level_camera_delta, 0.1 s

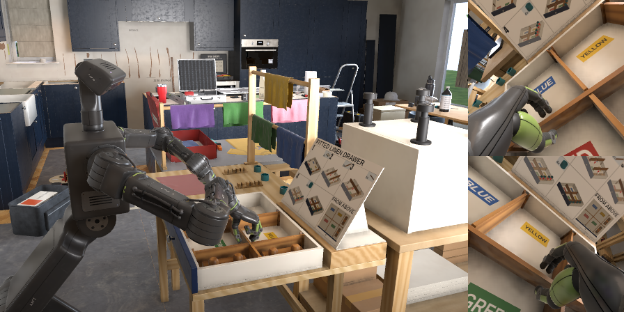R 43 660 1261, 0 100 0, 95 0 31, 30, tips 15 24 124, 24 70 126, 6 69 126, -10 40 66, -21 39 59. L -36 660 1493, 0 100 0, -95 0 -31, 30, tips 15 -24 124, 23 -69 126, 6 -69 125, -10 -40 65, -21 -39 59. Base. Camera 717, 0 28 96, 100 0 0

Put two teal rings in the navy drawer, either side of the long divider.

R500497500500500500515t500488500i500511500m500512500r500500500l500500500 L500497500500500500516t500512500i500488500m500487500r500500501l500500500 B500500500
